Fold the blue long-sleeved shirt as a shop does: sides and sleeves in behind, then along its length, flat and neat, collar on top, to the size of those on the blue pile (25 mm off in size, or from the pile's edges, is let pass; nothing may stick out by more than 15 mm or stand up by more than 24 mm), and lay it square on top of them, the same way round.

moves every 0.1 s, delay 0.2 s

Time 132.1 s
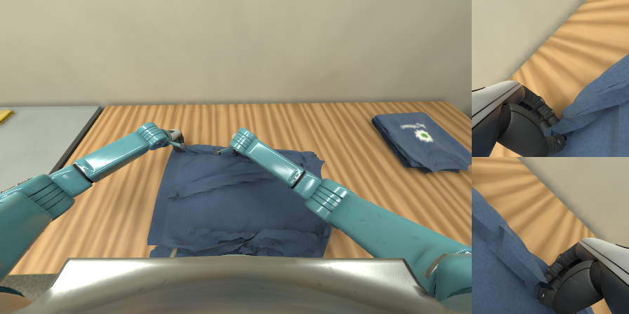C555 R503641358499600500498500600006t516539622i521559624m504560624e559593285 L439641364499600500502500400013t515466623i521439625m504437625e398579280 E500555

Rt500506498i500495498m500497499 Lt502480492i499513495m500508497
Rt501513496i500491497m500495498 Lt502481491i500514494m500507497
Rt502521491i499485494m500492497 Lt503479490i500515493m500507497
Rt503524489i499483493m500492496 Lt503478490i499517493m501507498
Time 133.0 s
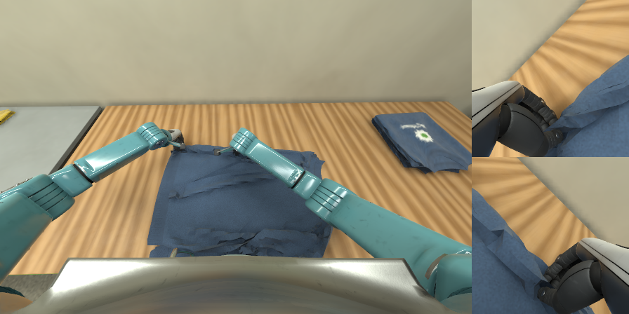C555 R503641358499600500498500600002t516541622i522558624m505558624e559593285 L439641364499600500502500400000t517459622i522443624m504445623e398579280 E500555

Rm500490496 Lt503477489i492515494m500508497
Lt503477489
Ri497481492 Lt504477488i494517492
Rt502526488 Lt507476488i500520490m501510495
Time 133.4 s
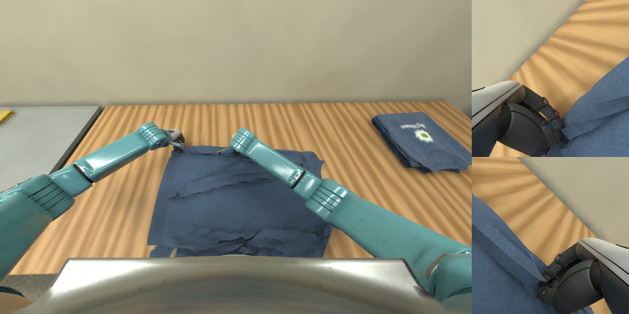C555 R503641358499600500498500600002t517540622i523557625m505558625e559593285 L439641364499600500502500400000t513457621i522446625m504445624e398579280 E500555

Rm500490495 Lm501511495
Rt503527487i498480491 Li495517492
Rm501489495
Li496518491
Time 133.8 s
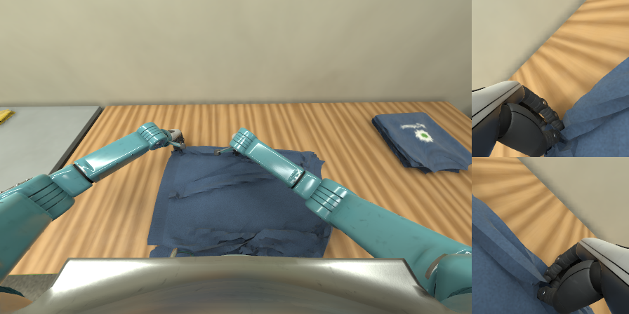C555 R503641358499600500498500600002t516541623i521558625m504557625e559593285 L439641364499600500502500400000t512456621i523447624m503445625e398579280 E500555

Lt506475488
Li496518491
R501499500 L500498499
R501497499 L500495497
R500495497501500499500 L500493494i497519491
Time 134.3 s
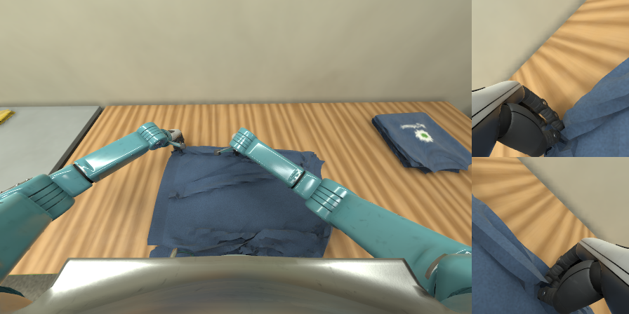C555 R503641358499600500498500600002t515541623i519558625m505557625e559593285 L439641364499600500502500400000t512457622i523447625m503445625e398579280 E500555

R500493495 L500492490500500499500
R500493493 L499493488m502511495
R501496492 L500494487i497520490
R501498492 L500497487
